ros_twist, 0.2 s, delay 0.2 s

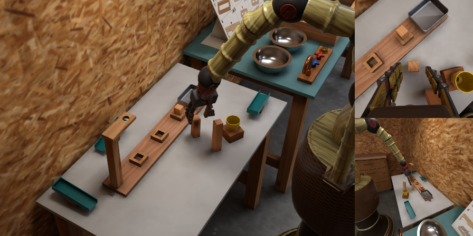R 589 189 110, 32 -14 -94, -40 -92 0, 58. Base. Camera -412 1194 1415, 55 -49 -68, -67 -74 0

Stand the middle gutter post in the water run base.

twist: {linear: {x: 0.017, y: -0.008, z: -0.054}, angular: {x: -0.02, y: 0.01, z: -0.03}}
gripper: {position: 0.018}
cmd_vel: {linear: {x: 0.000, y: 0.000}, angular: {z: 0.00}}
